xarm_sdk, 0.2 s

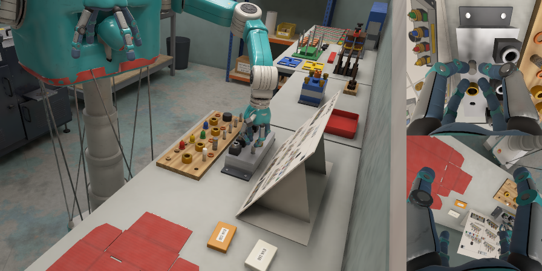R 417 -199 1242, 0 0 -100, 0 100 0, 126, tips 0 -73 123, 72 0 123, 0 72 123, -72 0 123. L 531 227 896, 0 0 -100, -48 -88 0, 23, tips 0 17 123, 18 0 122, 0 -19 122, -17 0 123. Base. Camera 1009 -571 1434, -57 65 -50, 73 68 6
right.set_servo_cartesian([417.0, -198.9, 1241.6, 180.0, -0.1, -180.0])
right.set_gripper_position(850)
right.move_thumb(0.0, -72.5, 123.2)
right.move_index(72.4, 0.0, 123.3)
right.move_middle(0.0, 72.4, 123.3)
right.move_ring(-72.4, 0.0, 123.3)
left.set_servo_cartesian([530.5, 227.4, 895.9, 179.7, -0.1, -28.6])
left.set_gripper_position(153)
left.move_thumb(0.0, 17.2, 122.6)
left.move_index(18.4, 0.0, 122.2)
left.move_middle(0.0, -19.0, 122.4)
left.move_ring(-16.8, 0.0, 122.9)
base.move(0.0, 0.0, 0.0)

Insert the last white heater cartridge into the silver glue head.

right.set_servo_cartesian([416.8, -198.9, 1241.6, 180.0, -0.1, -180.0])
left.set_servo_cartesian([509.4, 206.7, 920.5, 179.7, 0.0, -28.6])
left.set_gripper_position(188)
left.move_thumb(0.0, 20.7, 123.5)
left.move_index(21.0, 0.0, 122.5)
left.move_middle(0.0, -20.3, 122.4)
left.move_ring(-20.4, 0.0, 123.2)
base.move(-0.1, 0.0, 0.0)
